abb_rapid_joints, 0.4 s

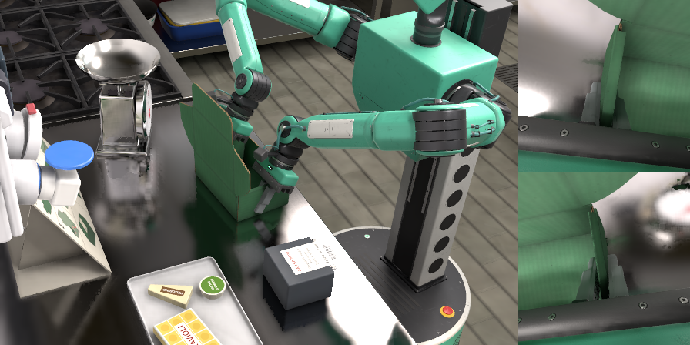R joints 118 32 -120 115 -107 63 -92, 608 -124 45, 51 0 -86, -1 -100 0, 11. L joints 118 25 -123 112 77 -60 91, 606 84 26, 47 1 -88, 0 -100 -1, 9. Torso joints 526. Base. Camera 1344 1169 1115, -45 -66 -60, -85 53 5
T_ROB_R: MoveAbsJ [117.5,32.4,-119.8,115.1,-107.1,63.1,-92.1], vmax, fine, tool0;
T_ROB_R: g_MoveTo 11.2;
T_ROB_L: MoveAbsJ [118.4,24.5,-123.0,111.6,77.0,-59.9,90.5], vmax, fine, tool0;
T_ROB_L: g_MoveTo 8.9;
Set_torso [526.0];
Set_base [0.0,0.0,0.0];

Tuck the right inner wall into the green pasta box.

T_ROB_R: MoveAbsJ [117.4,32.0,-119.7,114.7,-106.7,63.1,-92.3], vmax, fine, tool0;
T_ROB_R: g_MoveTo 5.2;
T_ROB_L: MoveAbsJ [118.2,24.3,-123.4,112.3,74.0,-59.5,92.8], vmax, fine, tool0;
T_ROB_L: g_MoveTo 0.0;
Set_base [0.0,0.1,0.0];
